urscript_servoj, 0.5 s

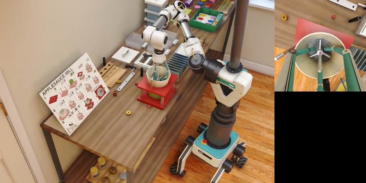R joints 68 131 -37 135 -57 88 14, 262 -377 921, -1 2 -100, -100 -2 0, 34, tips 0 -23 200, 20 11 199, -21 12 199. Torso joints 155. Base. Camera 1379 442 2119, -54 -48 -69, -67 75 0
servoj([1.1881, 2.2926, -0.6391, 2.3533, -0.9869, 1.5421, 0.2367])
rq_move(206)
set_thumb([0.000, -0.023, 0.200])
set_index([0.020, 0.011, 0.199])
set_middle([-0.021, 0.012, 0.199])
set_torso([0.155])
set_base([0.000, 0.000, 0.0000])

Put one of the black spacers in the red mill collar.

servoj([1.1316, 2.3287, -0.4269, 2.2127, -0.8390, 1.6946, 0.1961])
set_thumb([0.000, -0.024, 0.200])
set_index([0.019, 0.011, 0.199])
set_middle([-0.021, 0.011, 0.199])
set_base([0.000, 0.000, -0.0001])
